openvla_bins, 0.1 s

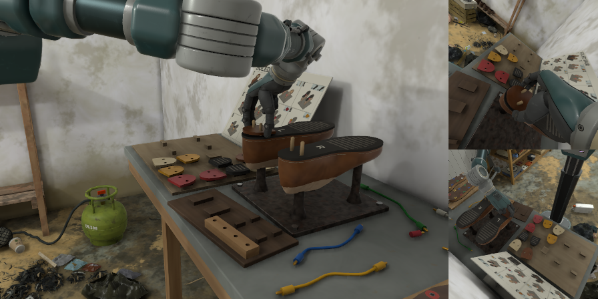R 80 -51 890, -5 95 32, -45 -30 84, 58, tips 15 10 124, 24 83 125, 6 84 125, -10 42 58, -22 40 53. Base. Camera 1226, 0 -95 -32

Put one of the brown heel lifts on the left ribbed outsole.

128 128 128 128 128 128 115 128 126 128 129 129 128 128 129 128 128 128 128 128 128 128 128 128 128
